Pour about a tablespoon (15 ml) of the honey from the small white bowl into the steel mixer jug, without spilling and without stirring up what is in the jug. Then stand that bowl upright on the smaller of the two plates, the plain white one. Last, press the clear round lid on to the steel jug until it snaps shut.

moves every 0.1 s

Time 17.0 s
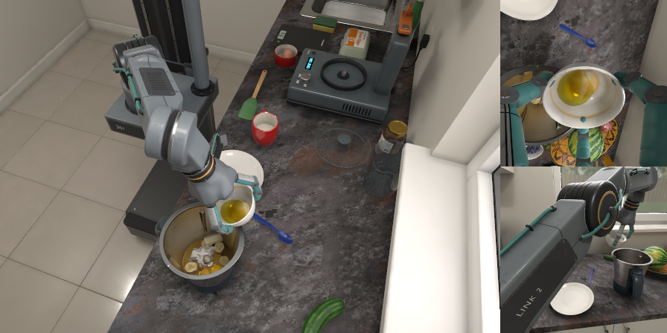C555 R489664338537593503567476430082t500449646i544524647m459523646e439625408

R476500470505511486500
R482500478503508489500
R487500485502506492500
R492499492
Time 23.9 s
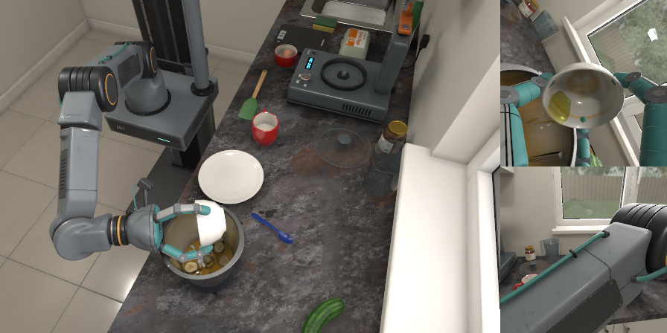C555 R475665330599507512513450414082t500449646i544524646m459523646e411634397

R506498503497500516500
R507498503496500520500
R508498503496500523500
R508497503495500524500
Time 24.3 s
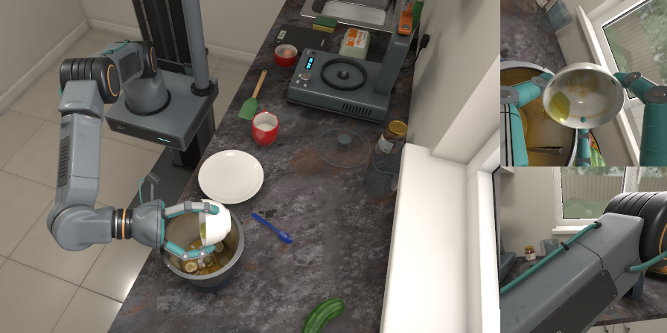C555 R478665331596525511523451416082t500449646i544524646m459523646e413629400

R508496503495500524500
R508495503495500525500
R508494503495500525500
R508493502495500525500
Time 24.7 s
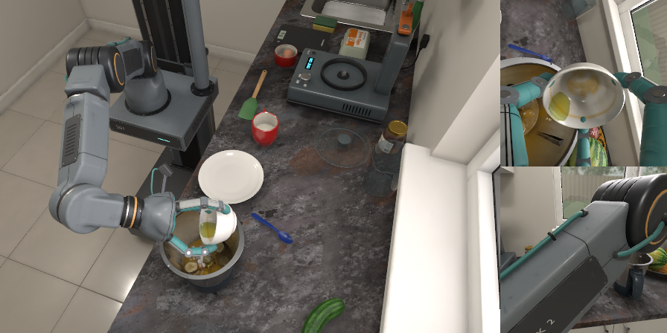C555 R480666331586550510536454419082t500449646i544524646m459523646e417625403

R507492502495500525500
R507492502495500525500
R506492503495500525500
R506492505495500525500
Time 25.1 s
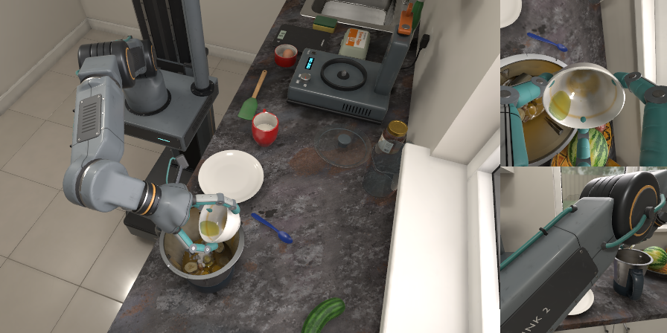C555 R482664331570571507547461421082t500449646i544524646m459523646e423624404

R505492510495501525500
R503493517495501524500
R502494530495501524500
R500495543496500523500
